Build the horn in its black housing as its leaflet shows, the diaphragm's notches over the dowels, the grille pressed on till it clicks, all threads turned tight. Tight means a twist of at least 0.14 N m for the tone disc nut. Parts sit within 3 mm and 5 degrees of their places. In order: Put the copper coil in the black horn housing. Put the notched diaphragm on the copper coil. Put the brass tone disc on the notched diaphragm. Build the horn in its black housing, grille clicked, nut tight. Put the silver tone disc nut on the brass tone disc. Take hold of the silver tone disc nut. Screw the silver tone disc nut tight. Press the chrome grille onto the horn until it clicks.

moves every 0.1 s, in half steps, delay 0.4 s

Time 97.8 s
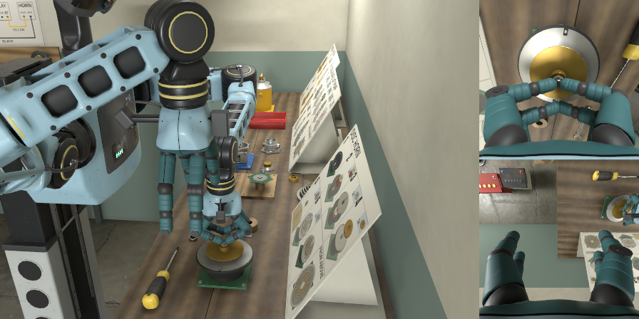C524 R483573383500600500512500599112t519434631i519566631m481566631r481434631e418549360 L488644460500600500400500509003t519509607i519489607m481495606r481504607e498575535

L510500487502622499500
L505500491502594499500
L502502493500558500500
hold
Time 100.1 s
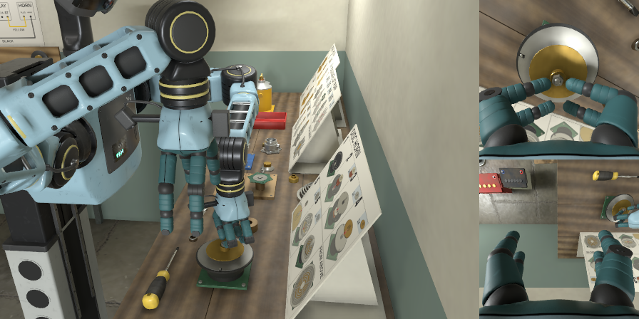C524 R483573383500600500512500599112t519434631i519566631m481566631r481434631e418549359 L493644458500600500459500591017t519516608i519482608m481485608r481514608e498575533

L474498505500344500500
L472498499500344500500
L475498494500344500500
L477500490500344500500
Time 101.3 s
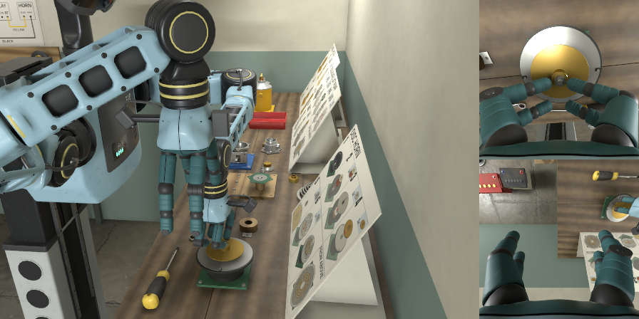C524 R483573383500600500512500599112t519434631i519566631m481566631r481434631e418549359 L484644456499600501485501401018t519517609i519483609m481483609r481517609e497577531

L517498489500344500500
L519498492500344500500
L523500497500344500500e499502496
L522500503500348500500
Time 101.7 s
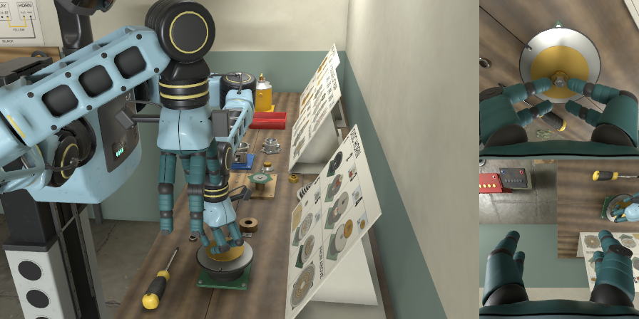C524 R483573383500600500512500599112t519434631i519566631m481566631r481434631e418549359 L485644453500600500565500424018t519517609i519483609m481483609r481517609e497578528

L519500505500370500500
L515498506500398500500
L506498505500436500500
hold
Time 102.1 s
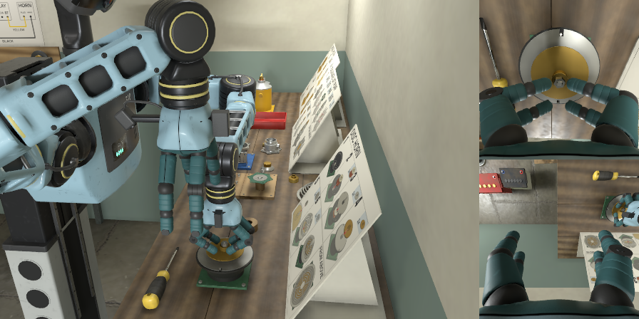C524 R483573383500600500512500599112t519434631i519566631m481566631r481434631e418549359 L488644451499600500600501501018t519517609i519483609m481483609r481517609e496580527

hold
hold
hold
L500500503
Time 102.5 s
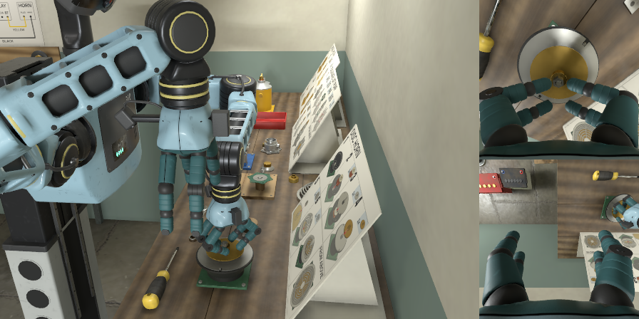C524 R483573383500600500512500599112t519434631i519566631m481566631r481434631e418549359 L491644452499600500586501552018t519517609i519483609m481483609r481517609e496580528

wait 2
Lt500495500i500505500m500505500r500496500
hold
Lt500495500i500505500m500505500r500496500
Lt500495500i500505500m500505500r500496500
Lt500495500i500499500m500505500r500496500
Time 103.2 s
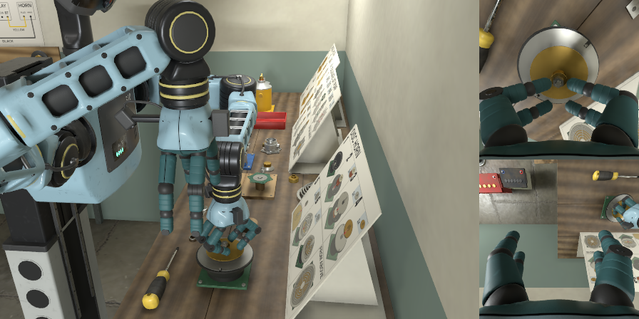C524 R483573383500600500512500599112t519434631i519566631m481566631r481434631e418549359 L491644452499600500584501554017t519517609i519483609m481483609r481516609e496580528

Lt500501500m500505500r500496501
Lm500505501r500496501
Lm500504500r500495500
Lt500499500i500501500m500500499r500500499
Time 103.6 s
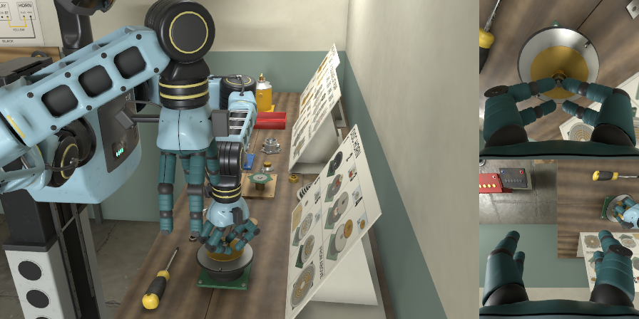C524 R483573383500600500512500599112t519434631i519566631m481566631r481434631e418549359 L491644452499600500584501554006t519510609i519488609m481489609r481511609e496580528

Lt500496499i500505498m500503497r500497497
L496498501499514498500
L492498499499540498500
L486500498499576498500t500498499m500503498r500497498
L480502498500608500500i500503499
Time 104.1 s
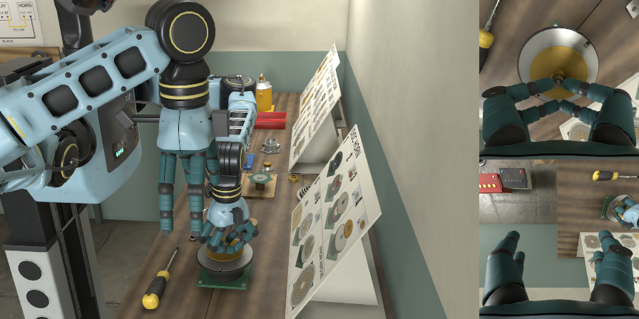C524 R483573383500600500512500599112t519434631i519566631m481566631r481434631e418549359 L491644452499600500584501554009t519512609i519486609m481494609r481508610e496580528

L477502500500632500500
L475502504500646500500t500498499m500504498r500496498
L475502510500652500500t500497498i500504498m500504497r500495497
L475502514500654500500
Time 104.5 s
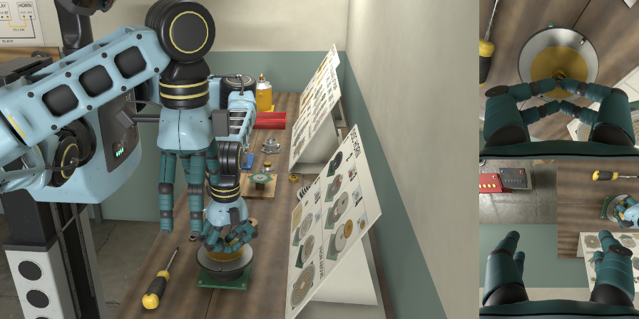C524 R483573383500600500512500599112t519434631i519566631m481566631r481434631e418549359 L490644451500600500592500538004t519509608i519489608m481494608r481507608e496579528

L479502519500654500500t500496498i500505497m500505496r500494496
L482502522500654500500
L487502525500654500500t500495497i500506496m500506495r500494495
L491502527500654500500
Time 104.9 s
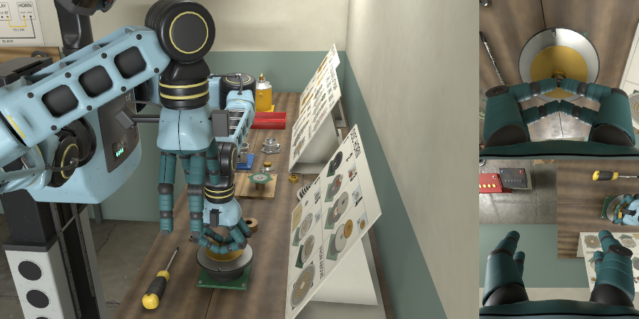C524 R483573383500600500512500599112t519434631i519566631m481566631r481434631e418549359 L487644451499600500594501465004t519509608i519489608m481495608r481507608e496579527

L495502529500654500500i500507495m500508495r500493495
L500502530500654500500
L506502528500654500500t500494496i500508494m500508494r500492494
L511502527500654500500
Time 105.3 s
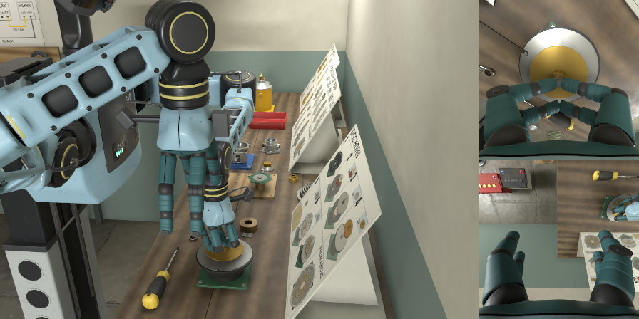C524 R483573383500600500512500599112t519434631i519566631m481566631r481434631e418549359 L484644454500600500536500407004t519509608i519490608m481495608r481506608e497577528

L516502523501654502500t500493495i500509493m500509492r500490492
L520502520500654500500
L522502516500654500500t500492495i500510492m500510492r500489492
L523502510500654500500
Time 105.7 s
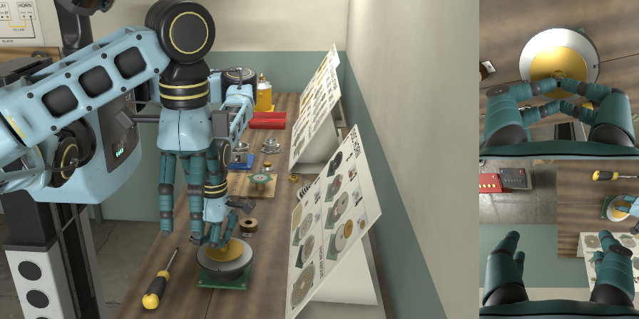C524 R483573383500600500512500599112t519434631i519566631m481566631r481434631e418549359 L484644457500600500453500412003t519509608i519490608m481495608r481506608e497576532

L523502507502640499500t500491494i500512491m500511491r500489491
L518502504502616499500m500512490r500488490
L514502505502580499500t500491493i500513490
L508502504500546500500i500513489m500513489r500487489
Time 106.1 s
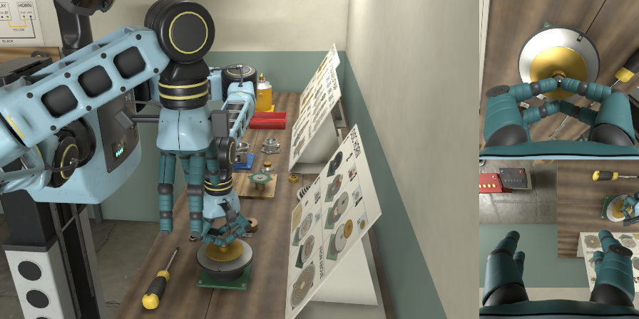C524 R483573383500600500512500599112t519434631i519566631m481566631r481434631e418549359 L487644460500600500403500477003t519509608i519490608m481496608r481506608e498575535

hold
Lt500490492i500515488m500514488r500486488
hold
Lt500489492i500515487m500514487r500485487
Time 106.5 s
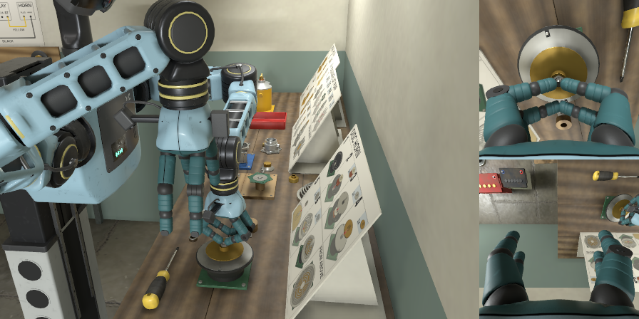C524 R483573383500600500512500599112t519434631i519566631m481566631r481434631e418549359 L490644459500600500409500543003t519509608i519490608m481496608r481506608e498574535

hold
L503502508502508499500t500488491i500516486m500515486r500484486
L505502506502520499500
L506502505502532499500t500488490i500517485m500516485r500484485
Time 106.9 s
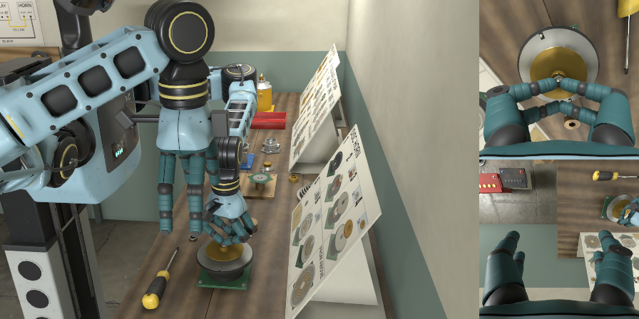C524 R483573383500600500512500599112t519434631i519566631m481566631r481434631e418549359 L490644459500600500414500551003t519509608i519490608m481496608r481506608e498574535

L507502502500540500500i500518484m500516484r500483484
L507502502500542500500
L508502501500544500500t500487489i500519483m500517483r500483483
L508502501500544500500
L507502499500544500500t500486488i500519481m500518482r500482482
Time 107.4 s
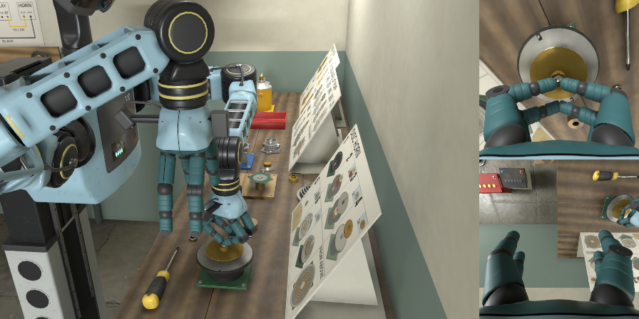C524 R483573383500600500512500599112t519434631i519566631m481566631r481434631e418549359 L490644459500600500418500558003t519509608i519489608m481496608r481505608e498574534

L506502501499544498500
L506502501500544497500t500486487i500520480m500519480r500481480
L506502501502538499500
Lt500485486i500521478m500519479r500481479
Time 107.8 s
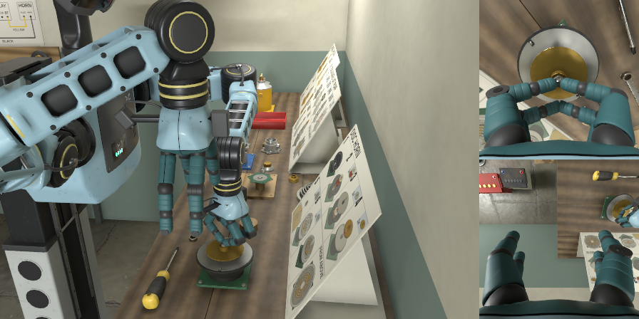C524 R483573383500600500512500599112t519434631i519566631m481566631r481434631e418549359 L491644458500600500434500575003t519509608i519490608m481496608r481505608e498574534

hold
Lm500520478r500480478
Lt500484485i500522476r500480477
hold
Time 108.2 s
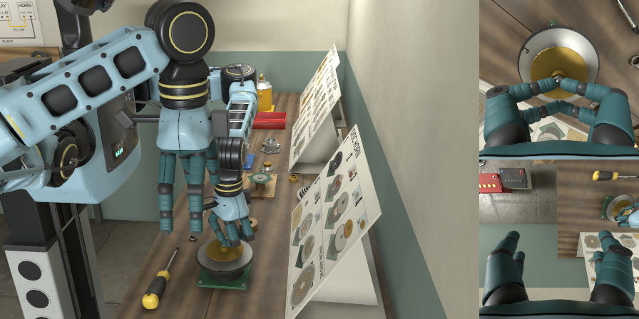C524 R483573383500600500512500599112t519434631i519566631m481566631r481434631e418549359 L492644458500600500453500588003t519509608i519489608m481496607r481505608e498574533

Lm500520476r500479476
Lt500484484i500523475m500521476
hold
L502500506t500491493i500514489m500513489r500487489
Lt500499500i500499500m500499500r500500499
Lt500502500i500498500m500498500r500502500
L501498504t500505500i500496500m500496499r500504499
Lt500510501i500491501m500489500r500510500
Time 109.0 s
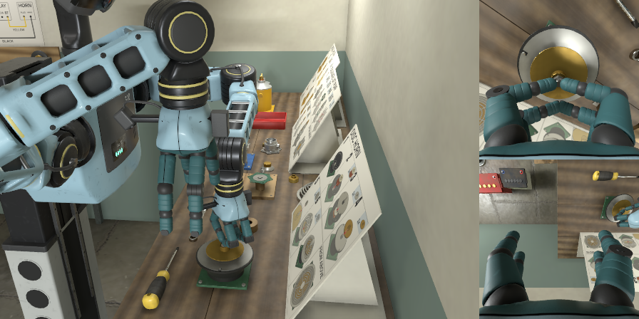C524 R483573383500600500512500599112t519434631i519566631m481566631r481434631e418549359 L492644457500600500457500590003t519509608i519490608m481496607r481505608e498574533

Lt500507501i500490501
L498490501i500496500m500491501r500507501
L498474501r500504501
L500456503i500502500
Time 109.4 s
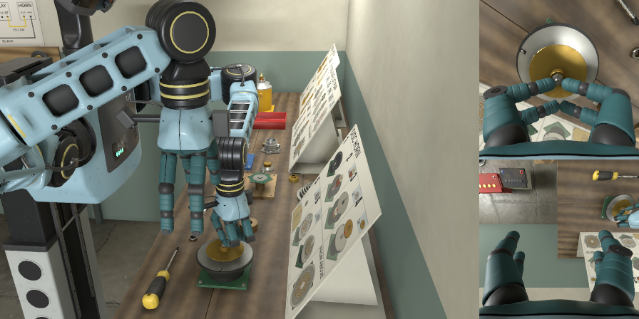C524 R484573383500600500512500599112t519434631i519566631m481566631r481434631e418549359 L493644458500600500457500590009t519512608i519487608m481493608r481509608e498574533

L500438503
L498434501
L497444502
L497460502
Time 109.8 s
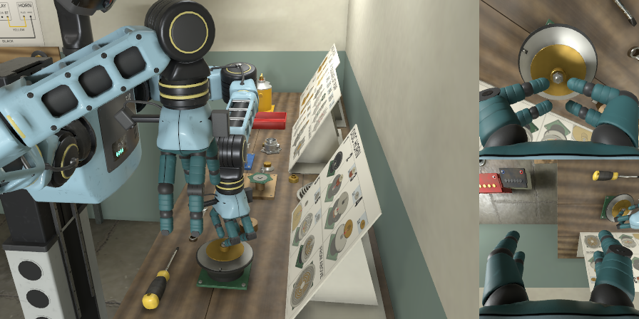C524 R483573383500600500512500599112t519434631i519566631m481566631r481434631e418549359 L493642458500600501457500590021t519518609i519481609m481483609r481517609e498574533

hold
hold
hold
hold
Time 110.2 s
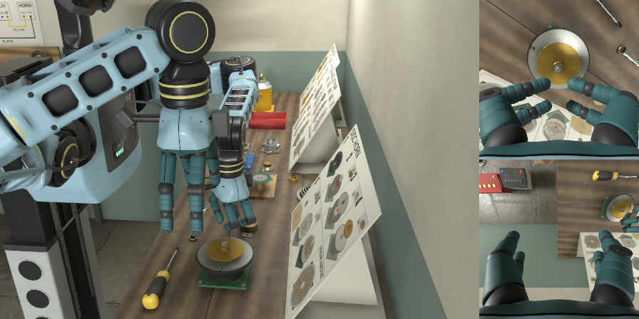C524 R483573383500600500512500599112t519434631i519566631m481566631r481434631e418549359 L493633458500600500457500590020t519518609i519482609m481482609r481518609e498569534

Li500500501m500500501
Lt500506507i500495507m500495507r500506507
Lt500520518i500480519m500480519r500520519
Lt500535521i500463521m500463521r500537521
Lt500539513i500462515m500462515r500537515
Lt500526505i500470505m500470505r500530505
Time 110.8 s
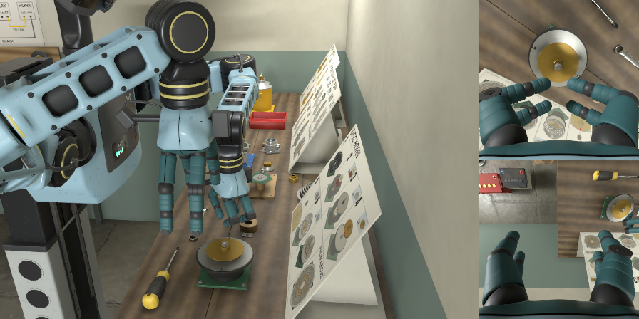C524 R483573383500600500512500599112t519434631i519566631m481566631r481434631e418549359 L492631458500600500457500590020t519518609i519482609m481482609r481518609e497568534

Lt500514500
hold
hold
L506498524499492498500t500495500i500506500m500506500r500494500
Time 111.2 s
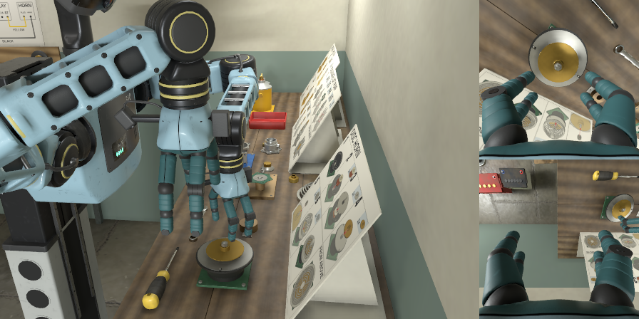C524 R483573383500600500512500599112t519434631i519566631m481566631r481434631e418549359 L492631458500600500457500590085t518552631i519451631m481450631r481549631e497568534

L514500547499484498500t500488500i500512500m500512500r500488500
L524500583500472500500i500512500m500511500r500489500
L532500610500462500500t500490499i500511499m500511499r500489499
L538500627500456500500t500490500i500511500m500511500r500489500
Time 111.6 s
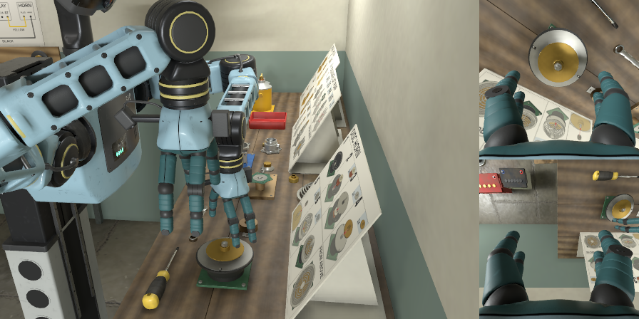C524 R483573383500600500512500599112t519434631i519566631m481566631r481434631e418549359 L492631458500600500457500590112t518566631i519435631m481434631r481566631e497568534

L539500635500454500500t500489500i500511500m500511500r500489500e477490627
L541500638501452502500t500489500i500512500m500512500r500488500
L539500639501452502500t500489500i500512500m500511500r500489500
L541500638501452502500t500489500i500512500m500511500r500489500
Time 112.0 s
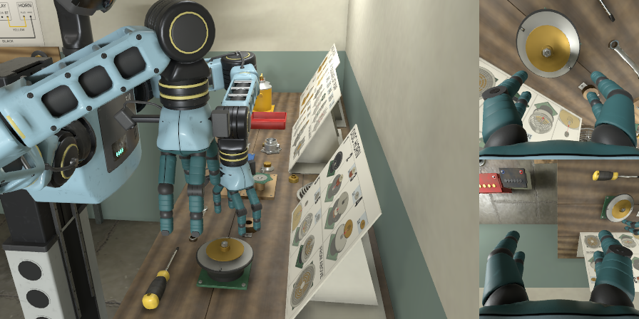C524 R483573383500600500512500599112t519434631i519566631m481566631r481434631e418549359 L496631468501600500446500584090t518553631i519447631m481447631r481553631e498568545

L539500639501452502500t500496500i500506500m500506500r500494500
L541500641503450500500t500482496i500528493m500528493r500472493
L541500641503450500500t500496499i500506499m500505499r500495499
L542500639503450500500t500479494i500528490m500528490r500472490
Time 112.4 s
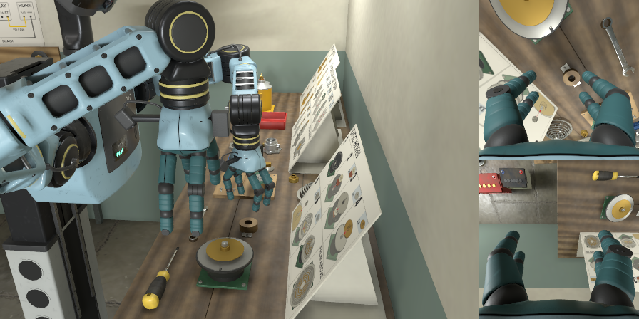C524 R483573383500600500512500599112t519434631i519566631m481566631r481434631e418549359 L503631489501600499427501568063t518539631i519461631m481460631r481540631e493567565

L545502637502452499500t500505501i500490502m500491502r500509502
L555502632502452499500t500507502e438504561
L567502625502452499500e453502541
L586500605503450500500e482498516
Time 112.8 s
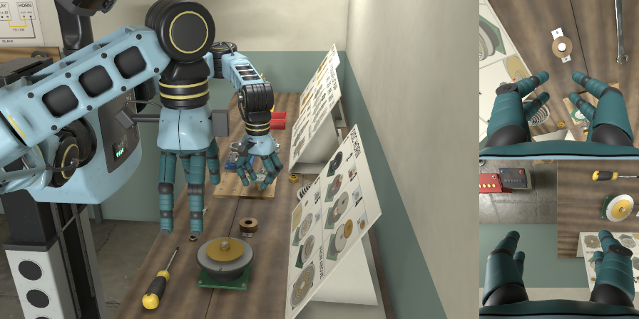C524 R483573383500600500512500599112t519434631i519566631m481566631r481434631e418549359 L510631511500600500411500546029t518525630i519480629m481479629r481521629e483568583

L607502582503450500500e515496486
L622502547503452500500e543500461
L632502519502452499500e565502437
L624502500500456497500e568498427
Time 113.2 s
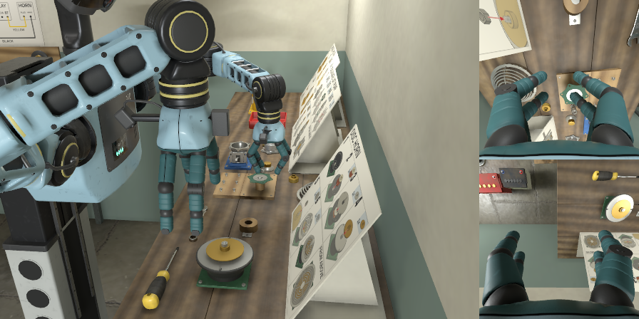C524 R483573384500600500512500599112t519434631i519566631m481566631r481434631e418549359 L518631532500600499402501521040t518529631i519473630m481473631r481527630e473569594

L605506492500462497500e560500428
L575510492500472497500e543504444
L546514494502480496500e531510461
L523512497e516506478
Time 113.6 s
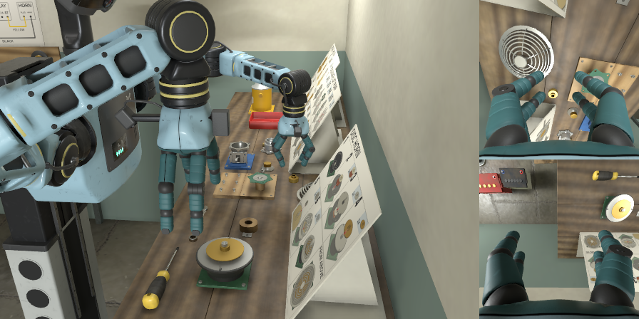C524 R483573384500600500512500599112t519434631i519566631m481566631r481434631e418549359 L537632542499600500400499494044t518530631i519470631m481470631r481530631e478569590

hold
hold
L500500500
hold
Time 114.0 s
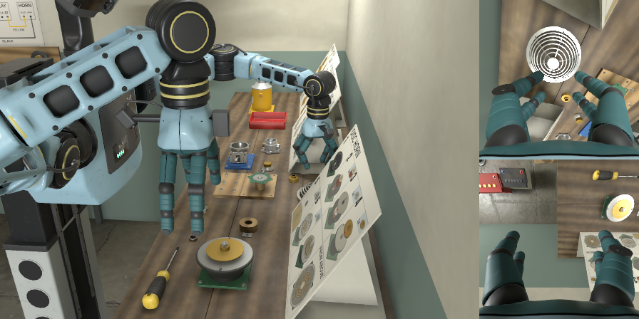C524 R484573383500600500512500599112t519434631i519566631m481566631r481434631e418549359 L551633541499600500403499476044t518530631i519470631m481470631r481530631e486570580

hold
hold
L500510503
L501524504
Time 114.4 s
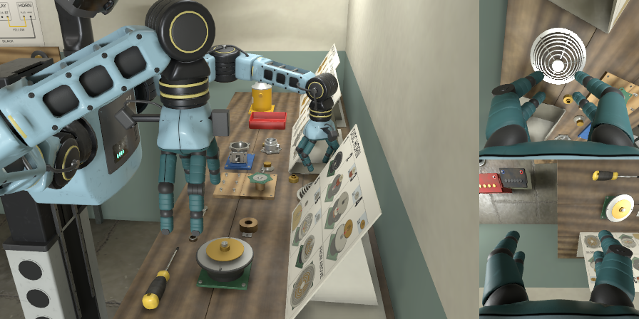C524 R483573383500600500512500599112t519434631i519566631m481566631r481434631e418550360 L552635541500600501403500474044t518530631i519470631m481470631r481530631e486570579

L501540504
L502550503
L500550503
L500544503
L498534501
L498524501
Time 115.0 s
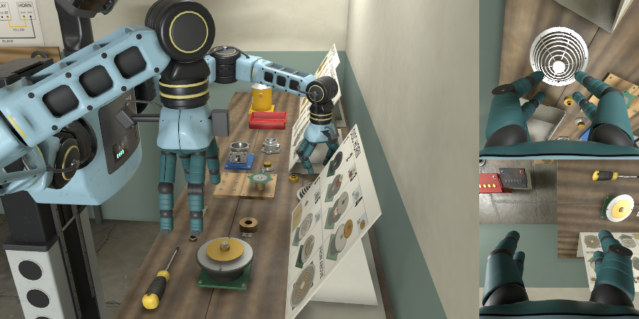C524 R483573383500600500512500599112t519434631i519566631m481566631r481434631e418550360 L553638541500600501403500474044t518530631i519470631m481470631r481530631e487571579

L498514501
hold
hold
hold
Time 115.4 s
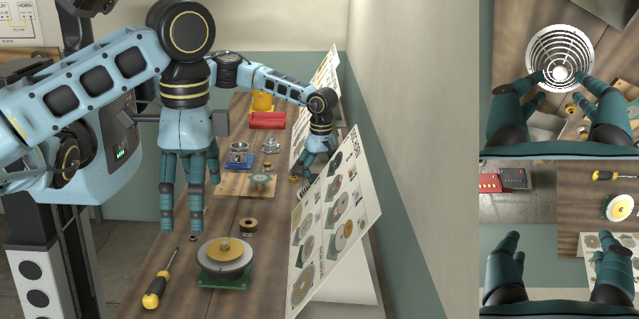C524 R483573384500600500512500599112t519434631i519566631m481566631r481434631e418550360 L553645541500600501403500474044t518530631i519470631m481470631r481530631e487574578

hold
Lt500495500i500505500m500505500r500495500
hold
Lt500495500
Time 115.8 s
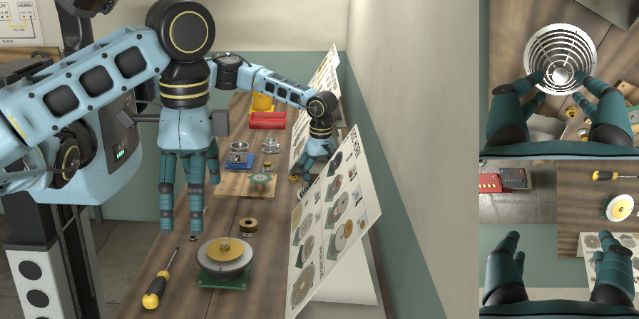C524 R483573383500600500512500599112t519434631i519566631m481566631r481434631e418550360 L553647541500600501403500474044t518530631i519470631m481470631r481530631e487575578

Lt500495500i500504500m500505500r500495500
Lt500495500i500504500m500505500r500495500
Lt500495500i500504500m500505500
Lt500494500i500504500m500505500r500496500
Lt500494499i500504500m500505500r500496500
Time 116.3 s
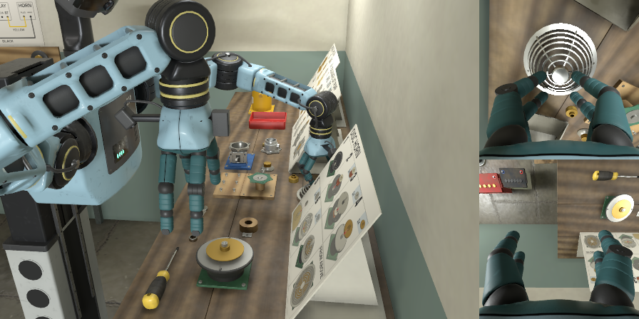C524 R483573383500600500512500599112t519434631i519566631m481566631r481434631e418550360 L553647541500600501403500474034t518525631i519474631m481474631r481526631e487575578

Lt500494499i500504500m500505500r500496500
Lt500500499i500499500m500505500r500496500
Lm500504500r500496500
Lm500505500r500496500
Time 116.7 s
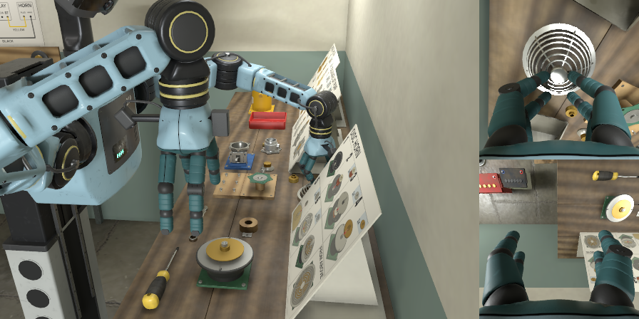C524 R483573383500600500512500599112t519434631i519566631m481566631r481434631e418550360 L553647541500600501403500474024t518519631i519479631m481480631r481521631e487575578

Lm500504500r500496500
Lt500501500m500505500r500496500
Lm500505500r500496500
Lm500505500r500501500
